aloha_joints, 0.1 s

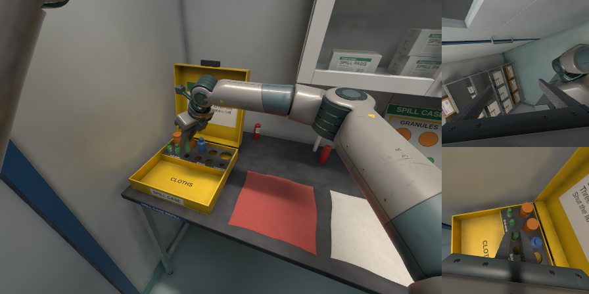R joints 97 11 -91 81 -97 64 27, 729 114 120, 34 36 -87, 72 -69 0, 20. L joints 128 -5 5 91 10 99 74, 49 292 666, -63 24 -73, 63 -39 -67, 128. Torso joints 573. Base. Head -2 36. Camera 143 -2 513, 81 -3 -59, -4 -100 0
[2.226, -0.091, 0.081, 1.594, 0.176, 1.736, 1.285, 1.00, 1.691, 0.185, -1.597, 1.419, -1.688, 1.114, 0.477, 0.16, 0.573, 0.000, 0.000, 0.000, -0.036, 0.629]

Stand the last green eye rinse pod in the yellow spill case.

[2.227, -0.091, 0.081, 1.594, 0.175, 1.735, 1.285, 1.00, 1.663, 0.160, -1.611, 1.384, -1.716, 1.088, 0.475, 0.13, 0.573, 0.000, 0.000, 0.000, -0.037, 0.629]
